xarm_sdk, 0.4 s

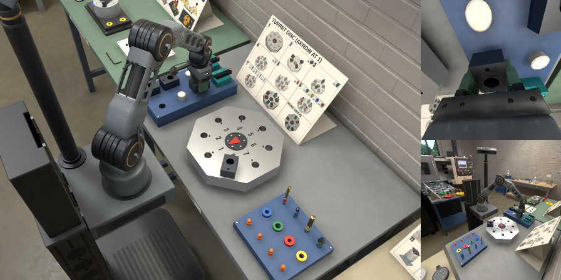R 480 255 92, 0 0 -100, 0 100 0, 48. Base. Camera -91 -718 1153, 34 52 -78, 85 -52 2
arm.set_servo_cartesian([479.7, 255.2, 92.0, -179.9, -0.1, -179.7])
arm.set_gripper_position(434)
base.move(0.0, 0.0, 0.0)

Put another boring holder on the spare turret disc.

arm.set_servo_cartesian([471.1, 238.2, 141.0, -179.9, 0.0, -183.2])
arm.set_gripper_position(344)
